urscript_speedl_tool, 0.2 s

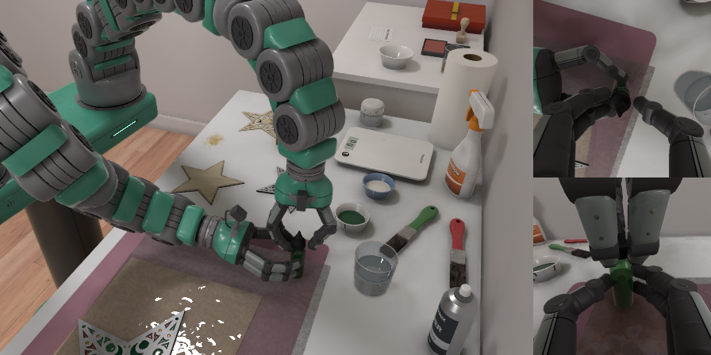R 53 636 594, 95 17 -25, -26 0 -97, 19, tips 0 -19 145, 12 18 146, -12 18 146. L 60 588 592, -1 100 -2, 99 1 -16, 27, tips 0 23 145, 12 -21 146, -12 -22 146. Camera 678, 0 61 80, 100 0 0

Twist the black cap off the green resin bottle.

speedl(in_tool([0.000, 0.000, 0.000, 0.00, 0.00, 0.00]), a=5) # right
rq_move(245) # right
set_thumb([0.000, 0.000, 0.000]) # right
set_index([0.000, 0.000, 0.000]) # right
set_middle([0.000, 0.000, 0.000]) # right
speedl(in_tool([0.000, 0.000, 0.000, 0.00, 0.00, 0.00]), a=5) # left
rq_move(200) # left
set_thumb([0.000, 0.000, 0.000]) # left
set_index([0.000, 0.000, 0.000]) # left
set_middle([0.000, 0.000, 0.000]) # left
